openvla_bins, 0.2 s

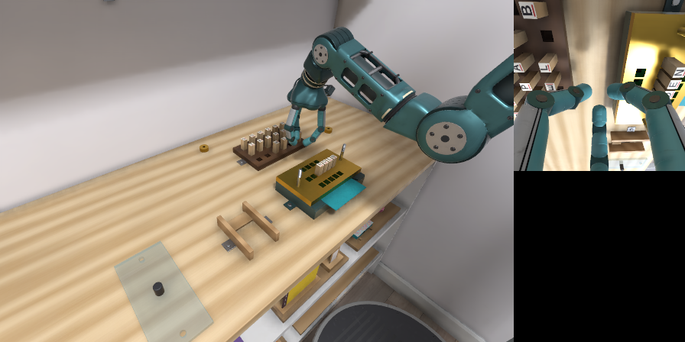R 113 -87 698, -11 85 52, 20 53 -82, 22, tips 0 -19 153, 17 10 153, -16 9 152. Base. Camera 1261, 2 -78 -63

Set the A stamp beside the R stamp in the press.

108 108 162 129 128 133 38 128 128 128 128 128 128 128 128 128 128 128 128
